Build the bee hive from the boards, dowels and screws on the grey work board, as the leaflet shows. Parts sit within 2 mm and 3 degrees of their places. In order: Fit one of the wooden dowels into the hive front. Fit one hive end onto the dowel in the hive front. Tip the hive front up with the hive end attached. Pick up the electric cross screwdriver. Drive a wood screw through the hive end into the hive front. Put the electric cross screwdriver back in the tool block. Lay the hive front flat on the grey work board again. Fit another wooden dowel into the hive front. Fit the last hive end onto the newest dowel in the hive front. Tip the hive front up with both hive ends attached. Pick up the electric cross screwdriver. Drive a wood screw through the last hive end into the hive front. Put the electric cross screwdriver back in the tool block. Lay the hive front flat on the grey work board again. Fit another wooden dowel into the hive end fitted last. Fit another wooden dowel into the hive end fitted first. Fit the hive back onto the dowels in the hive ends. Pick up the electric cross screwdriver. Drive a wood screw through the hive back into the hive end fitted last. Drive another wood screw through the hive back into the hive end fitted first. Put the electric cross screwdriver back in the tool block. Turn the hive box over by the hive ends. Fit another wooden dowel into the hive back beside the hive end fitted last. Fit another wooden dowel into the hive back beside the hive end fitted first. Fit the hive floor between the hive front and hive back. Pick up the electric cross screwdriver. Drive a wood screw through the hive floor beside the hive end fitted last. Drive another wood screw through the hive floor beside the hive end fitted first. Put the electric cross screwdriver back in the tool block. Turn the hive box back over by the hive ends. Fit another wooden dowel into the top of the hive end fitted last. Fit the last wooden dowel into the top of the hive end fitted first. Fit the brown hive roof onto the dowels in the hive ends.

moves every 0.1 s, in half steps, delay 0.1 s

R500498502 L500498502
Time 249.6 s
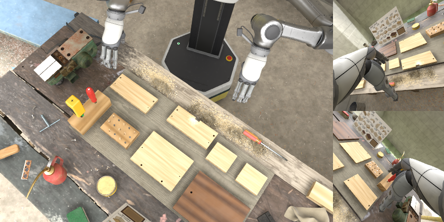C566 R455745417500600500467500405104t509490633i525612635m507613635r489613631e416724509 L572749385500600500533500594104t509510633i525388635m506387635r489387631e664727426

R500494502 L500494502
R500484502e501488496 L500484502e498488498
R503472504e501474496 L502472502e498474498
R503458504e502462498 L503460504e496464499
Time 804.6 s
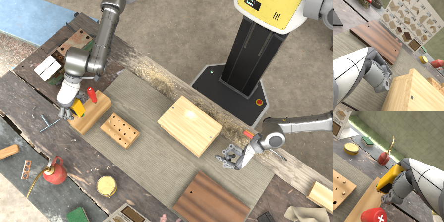C566 R411778373501600498446499416066t512510634i526592635m507593635r489543569e462715475 L555798329414543527509460591000t522452587i519448635m506453581r489457572e685753361

Rr500500501
R502486502
R502468502
R502442502
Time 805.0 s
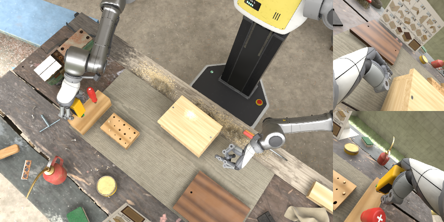C566 R411775373501600498446499416066t512509633i526592635m507592635r489543571e462713475 L555798329414543527509460591000t522452587i519448635m506453581r489457572e685753361

R502418502
R503406504
R502402502
R513418506497504494500
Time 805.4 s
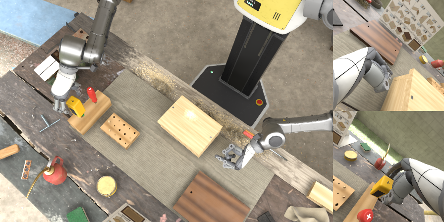C566 R411756373501600498446499416066t512509633i526592635m507592635r489543571e459705477 L555798329414543527509460591000t522452587i519448635m506453581r489457572e686753362

R536448511492510485500e493478525
R553474517487516479500e493494539
R561490520485520476500e494504543
R563498522484520474500e496512545
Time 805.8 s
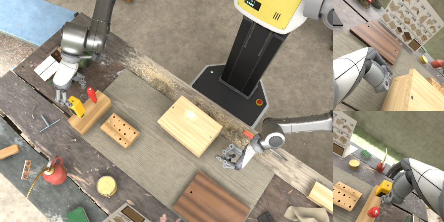C566 R421749375513598488436499423066t512510633i526592635m507592635r489543571e458702487 L555798329414543527509460591000t522452587i519448635m506453581r489457572e685753362

R565502520484520472500
R565502520484520472500
R565502520484520474500
R567502519484520474500
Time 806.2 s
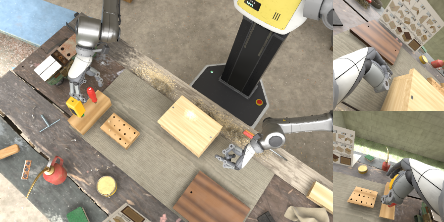C566 R435749379529592473425504433066t512510633i526592635m507592635r489543571e458706498 L555798329414543527509460591000t522452587i519448635m506453581r489457572e686753361

R567502519484520472500
R565502520484520472500
R565502520484520474500
R567502519484518474500
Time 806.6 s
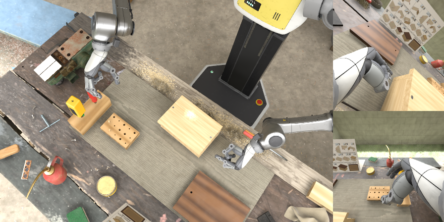C566 R450749382540581457417512445066t512510633i526592635m507592635r489543571e459711507 L555798329414543527509460591000t522452587i519448635m506453581r489457572e685753361

R567502521484518474500
R565502520484520474500
R567504519484520474500
R567518519485518476500
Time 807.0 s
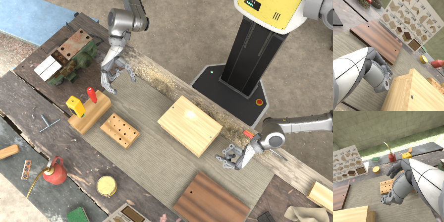C566 R464749386547567442413523456066t512510633i526592635m507592635r489543571e463720516 L555798329414543527509460591000t522452587i519448635m506453581r489457572e685753361

R567540517485518476500
R558564515485516478500
R544586512490512483500e551592520
R534598510492510487500e554586515
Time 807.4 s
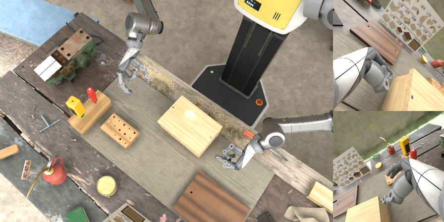C566 R476761388548553430412532464066t512509633i526592635m507592635r489543571e472738521 L556798329414543527509460591000t522452587i519448635m506453581r489457572e685753361

R529602508492508489500e560584512
R527604509493508491500e564582510
R527602509495508493500e568578509
R533592502495508493500e568574499
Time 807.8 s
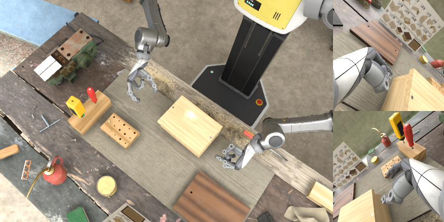C566 R482784390548546425413537468066t512509633i526592635m507592635r489543571e486756524 L555798329414543527509460591000t522452587i519448635m506453581r489457572e685753361

R541576489495506493500
R542552482497504494500
R532522482
R519504487
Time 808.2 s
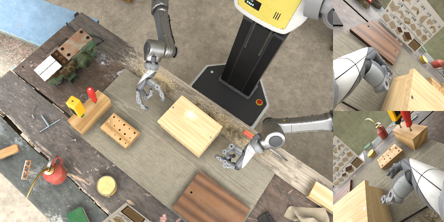C566 R490795386547542423414540469066t512509633i526592635m507592635r489543571e496767521 L556798329414543527509460591000t522452587i519448635m506453581r489457572e685753361

R507498495
hold
hold
hold
hold
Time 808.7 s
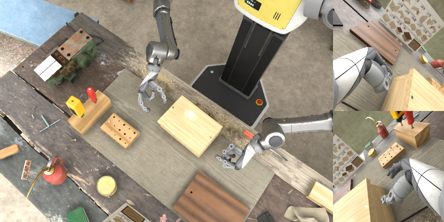C566 R491795385547543423414540470066t512509633i526592635m507592635r489543571e497767520 L556798329414543527509460591000t522452587i519448635m506453581r489457572e685753361

hold
R500500502
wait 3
Rt501504501i500504500m500501501
Rt504525502i501517498m500512502r500499507
Rt510555495i502543486m499531501r499509536
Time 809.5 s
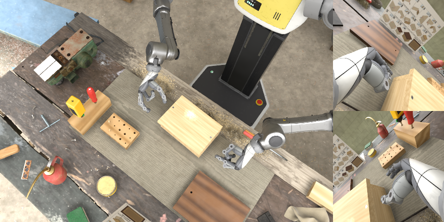C566 R491796385547543423414540470065t512512634i526594635m507593636r489543571e497767520 L556798329414543527509460591000t522452587i519448635m506453581r489457572e685753361

Rt515577477i502552475m498554489r495553558
Rt514570467i502542474m498553479r493601535
Rt509542474i501520484m498539476r493599501
R500498502i501509491
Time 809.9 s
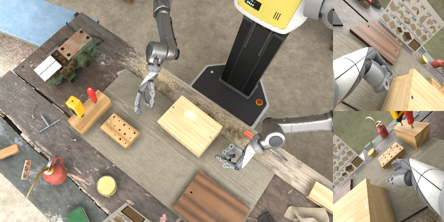C566 R491796385547543423414540470045t525584618i528646614m506645628r486592631e497767520 L556798329414543527509460591000t522452587i519448635m506453581r489457572e685753361

Ri499499501m499506495
Rt499494500i493477519m499483512r501494504
Rt497477497i489441532m499424520r503447519
Rt494457488i492412525m501392486r506404496
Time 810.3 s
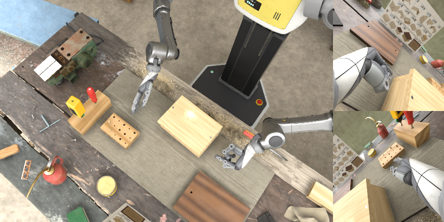C566 R490796385547543423414540470031t529599605i525640619m504652622r482645615e497767520 L556798329414543527509460591000t522452587i519448635m506453581r489457572e685753361

Rt494456484i496426509m503410456r507409460
Ri500457499m502459453r506447447
Rt499489489i500484497
Rt500497494i500496499m501498492
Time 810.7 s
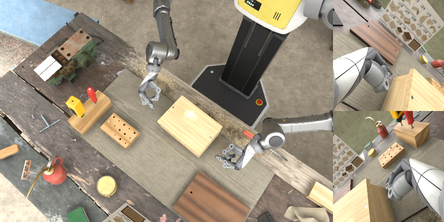C566 R490796385547543423414540470000t523552591i518558636m506548587r489544581e497767520 L556798329414543527509460591000t522452587i519448635m506453581r489457572e685753361

Rt500497497i500494498m500500495r500500493
R513498490m500500496 L489494511500498500500
R535498471 L467486528
R543500462498502500500t500499500i500499500 L458484536e466518500
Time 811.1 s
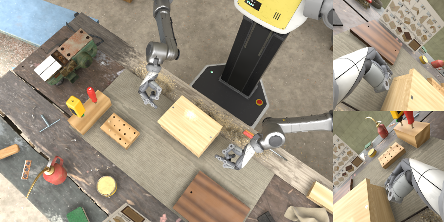C566 R492796384547543423414540470000t523549587i518552634m506547581r489543572e499770517 L554797331414543527508460591000t522452587i519448635m506453581r489457572e683755362

R538500467i500499500 L463490529e470516500
R527498478i500499500 L475494523e476514503
R520496485 L481496521e480512503
R519498487 L484498516e482510502
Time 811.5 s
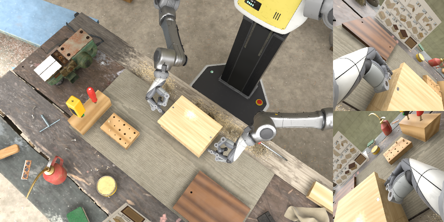C566 R500796377546542422413540470000t523548587i519551634m507547580r489543571e504774512 L546796336414543527508460591000t522452587i519448635m506453581r489457572e678758363

R519498487 L486500516e484508502
R520496485500498500500 L484496516e484508500
R518490486 L482492514e485504496
R516486486 L483486512500502502500i501505498e487500494
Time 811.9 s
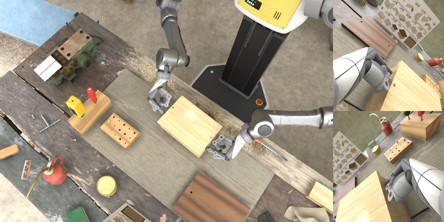C566 R501795376545543422413539471000t523548587i518556636m507547580r489543571e504774511 L546795337414543525507461592000t522452587i518443636m506453581r489457572e677759362

R514482486 L483482512i501506498
R513476488i502490497 L485478512i502512497
R511472491i502487496 L487474512i503517495
R511472489i503485495 L489474511i503519495
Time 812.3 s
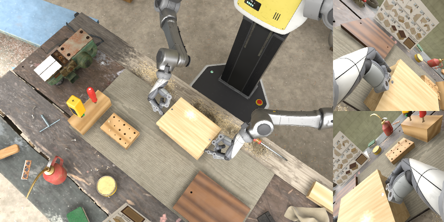C566 R501792375545544422413539471000t523548587i517563637m507547580r489543571e503774509 L545792337414544525507461592000t522452587i516435638m506453581r489457572e677757361

R508476487i503482495 L487476508i503520494
R508476487i503481494e484490482 L485476506i504521494
R508474485i503480493 L485474508i504521493
R508474485i504479493 L485474508i504520493
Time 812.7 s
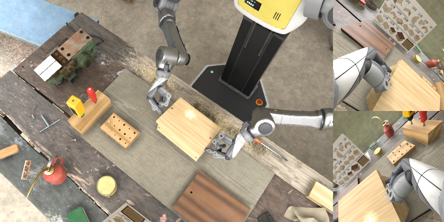C566 R500788374545544422412539472000t523548587i517561637m507547580r489543571e500772508 L544788336414544525506461592000t522452587i518441637m506453581r489457572e677755359

R510476485i504479493 L483474508i502518494
R510476481i504478492 L479474509i501513495
R509476477 L479476507
R509478475i501481492 L476478505i503515494
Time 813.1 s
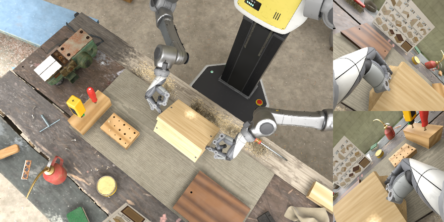C566 R498784373545544422412539472000t523548587i520557636m507547580r489543571e498771506 L544784335414544525506461592000t522452587i518446635m506453581r489457572e676753357

R509482475i500480492 L476482505e478490483
R509482473i501480491 L476482505i502516494
R507484473i504480492 L474482505i501519492
R509486477 L477484507
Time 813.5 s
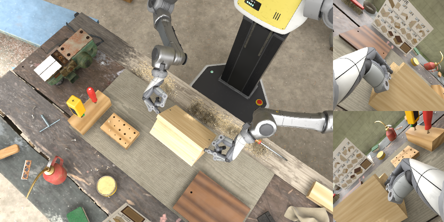C566 R495781369545544422412539472000t523548587i518554635m507547580r489543571e495769502 L542781332413544524506461592000t522452587i518444636m506453581r489457572e674750354

Li504519492
Ri504483492 Li504520492
R519494489i504483492
Li504522491
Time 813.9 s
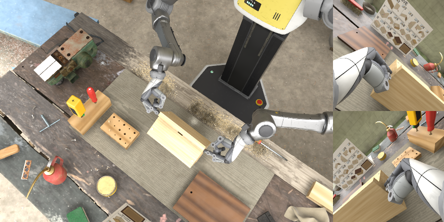C566 R494780368545543422413539471000t522547587i519549634m507547580r489543571e494768501 L541780331414544524506461592000t522452587i518444636m506453581r489457572e674750353

Ri503485493
R519502489 L482500518
R521510489 L482508518
R524512495i503486493 L487510524
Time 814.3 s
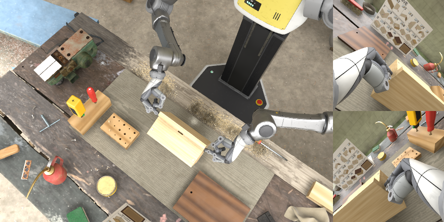C566 R494780368545543422413539471000t522547587i519550634m507547580r489543571e495768501 L542780331414544525506461592000t522452587i519448634m506453581r489457572e674750353

R530510500 L492508529
R533510502i503488494e510508499 L492508533i503516493
R534508502i503487493 L492508533i503515493
R534508500i503488494 L492508533i502512494
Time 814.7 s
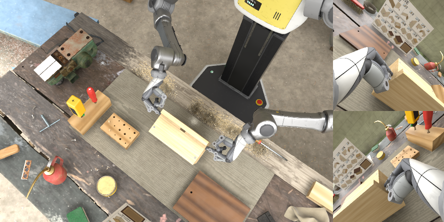C566 R496783371545543422412539471000t522548587i519547633m507547580r489543571e497770505 L544783333413544524506461592000t522453587i519453633m506453581r489457572e677752356

R534508500 L492508533i502510495
R534508502i502490495 L490508534i502511495
R534510502i502490496 L491508536i502511495
R534510500i502491496 L491510536i502510495e493512507
